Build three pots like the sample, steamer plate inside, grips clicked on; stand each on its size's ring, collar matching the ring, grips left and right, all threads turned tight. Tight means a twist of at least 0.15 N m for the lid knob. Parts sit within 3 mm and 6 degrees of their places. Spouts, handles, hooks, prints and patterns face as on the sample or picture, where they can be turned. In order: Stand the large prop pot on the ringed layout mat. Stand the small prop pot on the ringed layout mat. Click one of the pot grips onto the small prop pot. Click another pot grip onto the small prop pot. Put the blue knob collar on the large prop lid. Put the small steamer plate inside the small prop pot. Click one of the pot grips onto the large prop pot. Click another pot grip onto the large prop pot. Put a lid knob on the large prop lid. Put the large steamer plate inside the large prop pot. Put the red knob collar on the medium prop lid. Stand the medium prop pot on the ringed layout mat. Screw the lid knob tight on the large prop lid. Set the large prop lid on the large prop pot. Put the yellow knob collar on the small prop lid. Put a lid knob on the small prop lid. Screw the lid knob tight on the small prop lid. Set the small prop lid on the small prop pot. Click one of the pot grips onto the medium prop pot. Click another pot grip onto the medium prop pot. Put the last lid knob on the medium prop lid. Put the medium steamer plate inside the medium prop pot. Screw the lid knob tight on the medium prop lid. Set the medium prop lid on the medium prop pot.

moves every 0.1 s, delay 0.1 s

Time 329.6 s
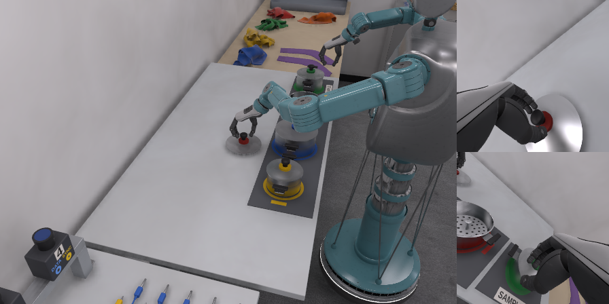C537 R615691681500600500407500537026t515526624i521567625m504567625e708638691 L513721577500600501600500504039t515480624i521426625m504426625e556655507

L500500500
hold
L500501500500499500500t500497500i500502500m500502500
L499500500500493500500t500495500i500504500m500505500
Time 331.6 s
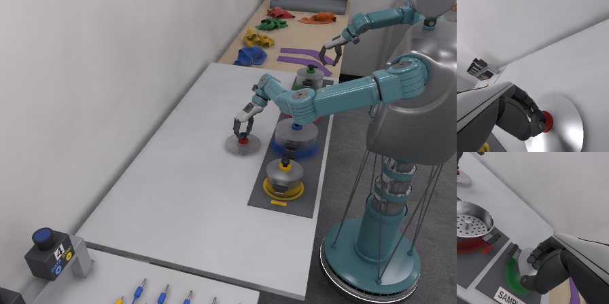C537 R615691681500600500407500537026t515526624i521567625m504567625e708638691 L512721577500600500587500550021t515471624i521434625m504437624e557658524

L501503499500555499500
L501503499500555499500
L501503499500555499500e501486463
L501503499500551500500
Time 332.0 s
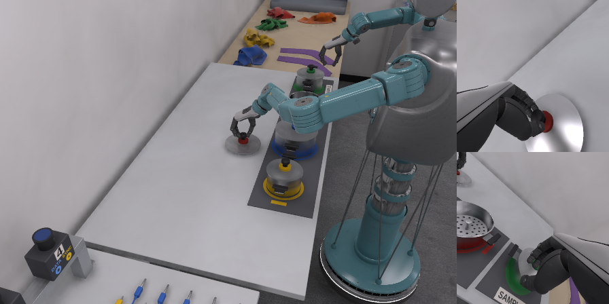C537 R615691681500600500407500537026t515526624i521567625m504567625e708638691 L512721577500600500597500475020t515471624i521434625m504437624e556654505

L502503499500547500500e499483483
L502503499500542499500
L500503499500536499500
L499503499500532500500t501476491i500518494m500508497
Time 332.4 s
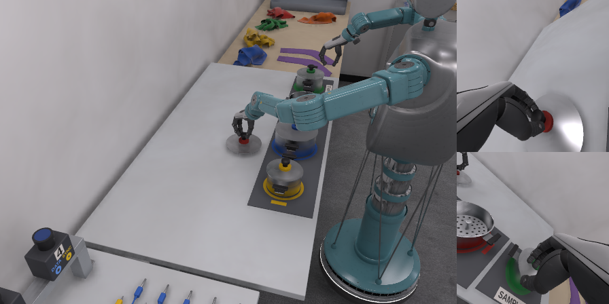C537 R615691681500600500407500537026t515526624i521567625m504567625e708638691 L513721577500600500562500422020t515471624i521434625m504437624e556647497

L499503499500530500500
L499503499500532500500
L499502499500534500500e503521513
L500502499500534500500e503525520
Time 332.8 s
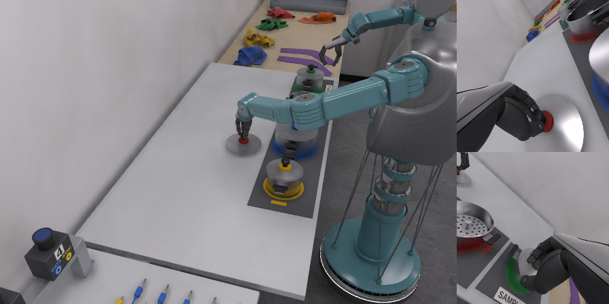C537 R615691681500600500407500537026t515526624i521567625m504567625e708638691 L512721577500600500522500402020t515471624i522434625m504437624e555648499

L500503499500535500500
L501503499500537500500
L501503500500537500500
L501502500500526499500
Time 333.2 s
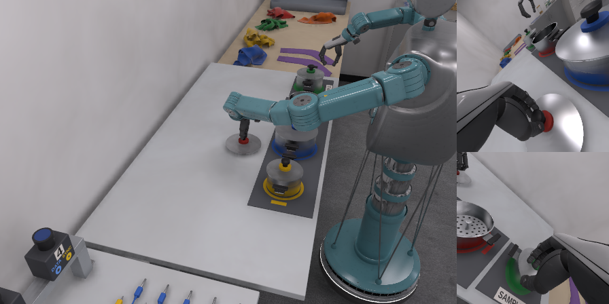C537 R615691681500600500407500537026t515526624i521567625m504567625e708638691 L512721577499600500471500404020t514471624i522434625m504437625e556655510

hold
L501502499499503500500
hold
hold
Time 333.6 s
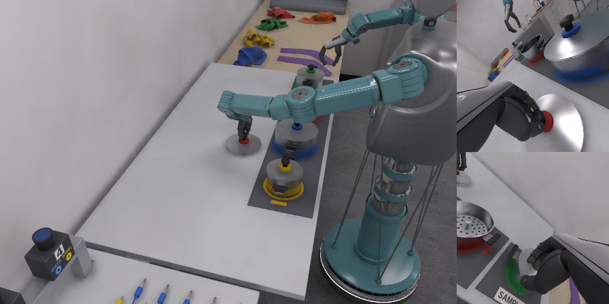C537 R615691681500600500407500537026t515526624i521567625m504567625e708638691 L512721577500600500456500410020t514471624i522434625m504437625e556655521

L500502500500498500500t503479493i499515495m500507498
L500502500500496500500t501491498i499506498m500503499
Lt500501500i500499500m500499500
L500501500499498500500
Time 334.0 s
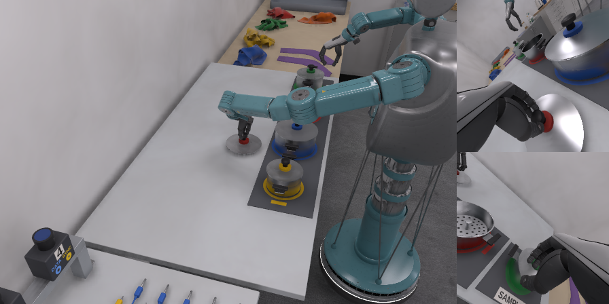C537 R615691681500600500407500537026t515526624i521567625m504567625e708638691 L512721577500600500458500409022t513472624i522434625m504437625e556655520

L500500499499494500500t500501500i500498500m500498500
L500500499500486500500t500501500i500498500m500498500
L500500499500473500500t501504500i500495500m500495500
L500500499500461501500t501507500i500493500m500493500
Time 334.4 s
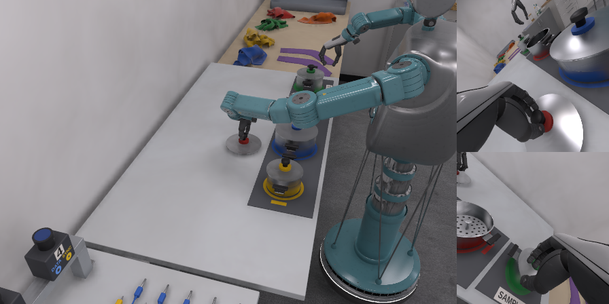C537 R615691681500600500407500537026t515526624i521567625m504567625e708638691 L512721577500600499472499404026t513474624i522431625m504434625e556656514

L501500500500458500500t501505500i499495500e503490459
L501499501501461500500t501503500i499499500
L501499501501465500500
L501500501501466499500m500499500e503499488
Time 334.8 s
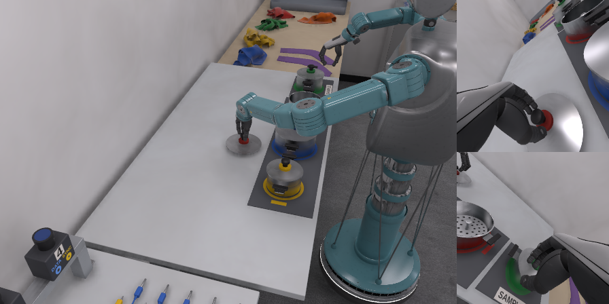C537 R615691681500600500407500537026t515526624i521567625m504567625e708638691 L512721577499600499528499404038t515479624i521426625m504427625e557652499

L501500501501465499500e507513492
L500500500501463500500e509523496
L499500500500459501500e510529504
L498500500500452501500
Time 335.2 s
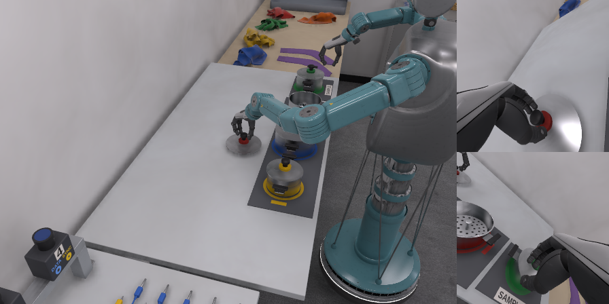C537 R615691681500600500407500537026t515526624i521567625m504567625e708637691 L513721577501600500572499430038t515480624i521427625m504427625e559656495

L498499500500447501500
L499499500500445501500
L500500500500457500500
L501501500499478500500
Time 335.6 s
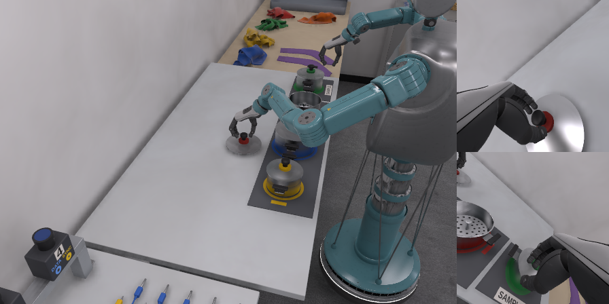C537 R615691681500600500407500537026t515526624i521567625m504567625e708638691 L513721577500600501600500497038t515480624i521427625m504427625e561666504

hold
hold
L500500500500500500500
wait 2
L500500501500492500500t500495500i500504500m500504500
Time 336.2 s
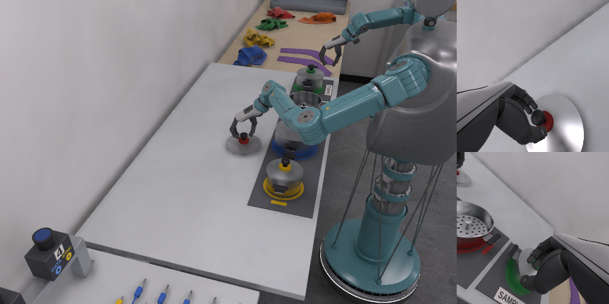C537 R615691681500600500407500537026t515526624i521567625m504567625e708638691 L513721577500600500600500508038t515480624i521427625m504427625e561668509

L499500502500482500500
L499500502500468500500i500504500m500504500e501503533
L500501501500458500500t500496500i500504500m500504500
L501500501499463500500i500504500m500504500
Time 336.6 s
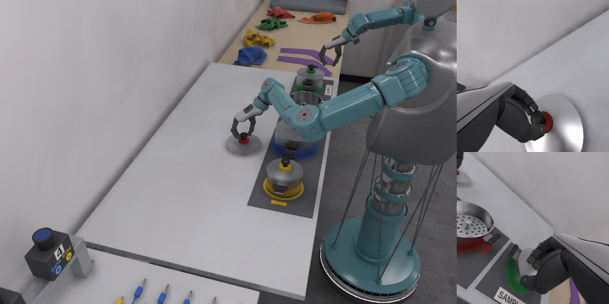C537 R615691681500600500407500537026t515526624i521567625m504567625e708638691 L512721577500600500594500533030t515475624i521431625m504431625e562669516

L501500500499476500500t500496500i500504500m500504500
L500500499500488500500t500496500i500499500m500504500
L500500500500495500500t501500500i500501500m501500500
L500500500t502490497i500507498m501502499
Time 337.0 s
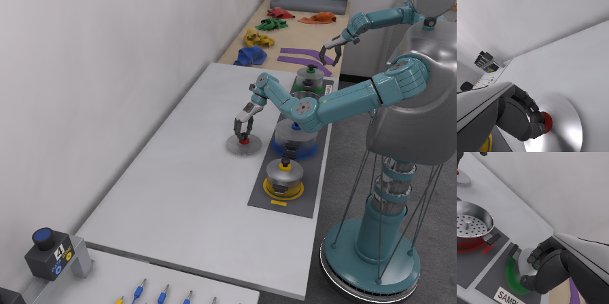C537 R615691681500600500407500537026t515526624i521567625m504567625e708638691 L513721577500600500574500567024t514473625i521433625m504435625e563669528

Lt502482495i499512497m500505498
Lt502482495m500506498
L500500500500502500500t502482495i499512497m500507498
L500501500
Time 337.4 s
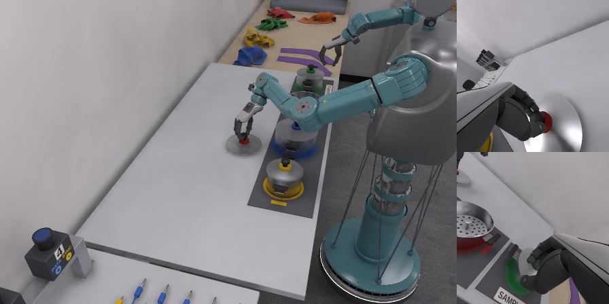C537 R615691681500600500407500537026t515526624i521567625m504567625e708638691 L513721577500600500574500568022t515471624i521434625m504435625e563669529

L500503500500504500500t502481494i500513496
L500503500500522500500
L499503500500542500500t502478493i499514495m500508497e494498456
L500503499500552500500t502476492i499516495
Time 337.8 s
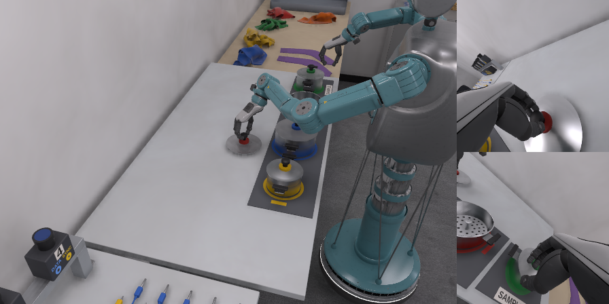C537 R615691681500600500407500537026t515526624i521567625m504567625e708638691 L512721578500600500582500557021t515471624i522435625m504435625e563669525

L500503499500555500500t502475491
L501503499500555499500m501508497e498487452
L501503499500555499500
L501503499500554499500
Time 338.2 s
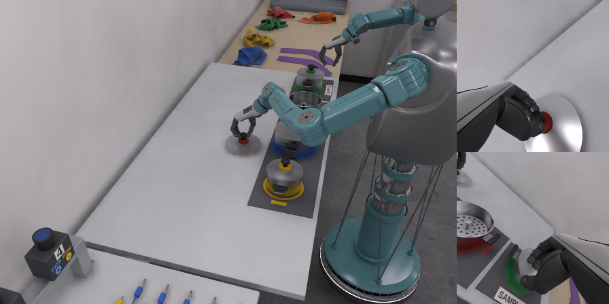C537 R615691681500600500407500537026t515526624i521567625m504567625e708638691 L512721578500600500599500484021t515471624i522435625m503436625e561666504

L501503499500553499500e496480480
L500503499500548500500
L499503499501541500500
L499503499500538500500
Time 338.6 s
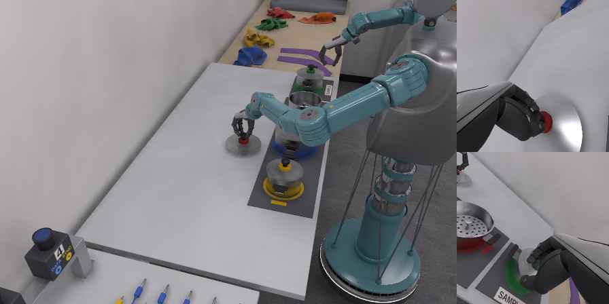C537 R615691681500600500407500537026t515526624i521567625m504567625e708638691 L513721577500600499562499422021t515471624i522436625m504436625e559658495

L499503500500538500500
L499503500500539500500
L499503500500539499500
L500503500500539499500
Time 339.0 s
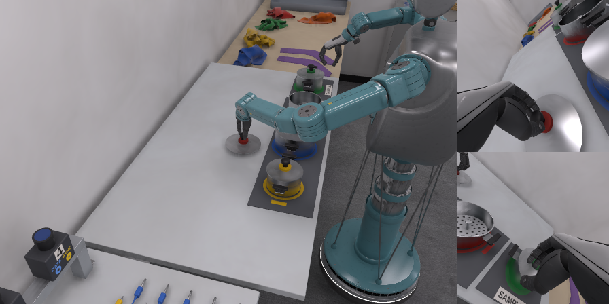C537 R615691681500600500407500537026t515526624i521567625m504567625e708638691 L512721577499600499512500401021t515471624i522435625m504436625e558658501

L500503500500539500500
L500503501500533500500
L501502501500519500500
hold
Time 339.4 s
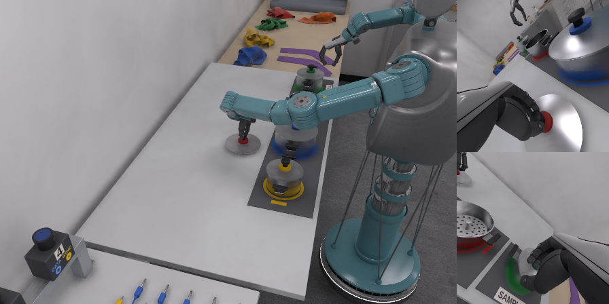C537 R615691681500600500407500537026t515526624i521567625m504567625e708638691 L512721577500600500461500408021t515471624i522435625m504436625e557658519

hold
L501503499500498500500t501479493i499514495m500507497
L501502500500496500500t501491498i499506499m500503499
Lt501500500i500499500m500499500
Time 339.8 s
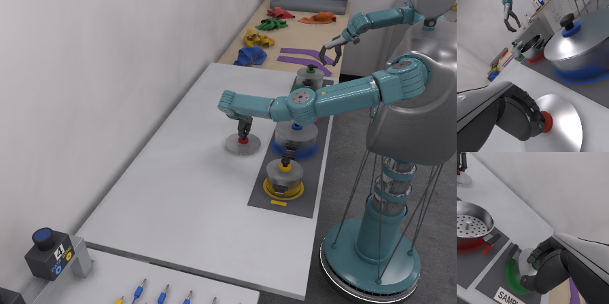C537 R615691681500600500407500537026t515526624i521567625m504567625e708638691 L512721578499600500456500410021t515471624i522436625m504435625e557657521

L500501500499498499500t501501500
L499500500500494499500t501501500i500498500m500498500
L498500500500487500500t501502500i500498500m500498500
L498500499499472501500t501504500i500496500m500496500e501501460
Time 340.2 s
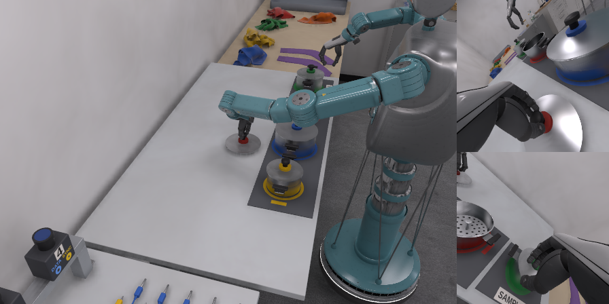C537 R615691681500600500407500537026t515526624i521567625m504567625e708638691 L512721578500600500462500408025t515473624i522434626m504434625e557658519

L499500499499459501500t500507500i500493500m500494500
L501500500501456500500t500505500i499494500
L502499501502459500500i499497500
L501499501501461500500
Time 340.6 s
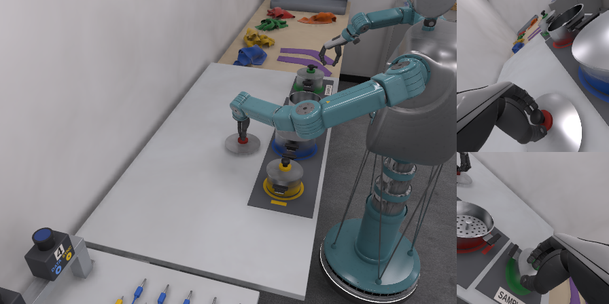C537 R615691681500600500407500537026t515526624i521567625m504567625e708638691 L512721577499600498511498401037t515479624i522427626m504428625e558658502

L501500501501461499500i500501500e506506487
L501500501501461499500e510521495
L500500500500458500500
L498500499500452501500e507522512
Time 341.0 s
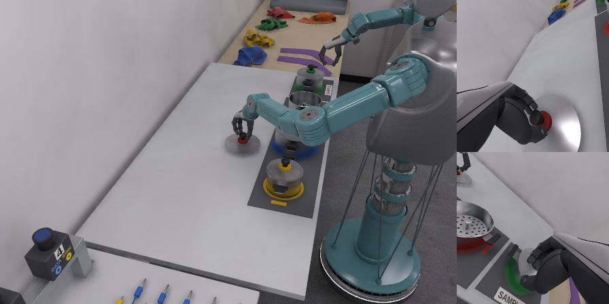C537 R615691681500600500407500537026t515526624i521567625m504567625e708638691 L513721578501600500562499422038t515480624i521427626m504427625e560660496

L498500500500447501500
L499500500500445501500
L500499500500451501500
L500500500499471501500
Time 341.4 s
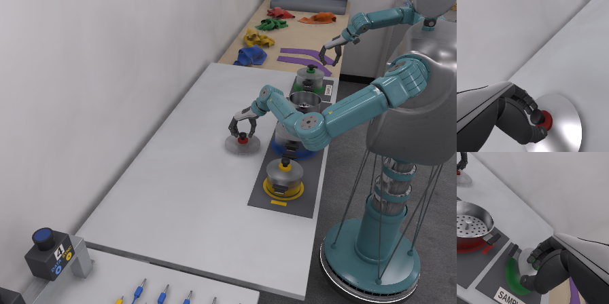C537 R615691681500600500407500537026t515526624i521567625m504567625e708638691 L512721578500600500599500483038t515480624i521427626m504427625e563669504

L500501500499490500500
hold
hold
L499500500500493500500t500496500i500505500m501504500
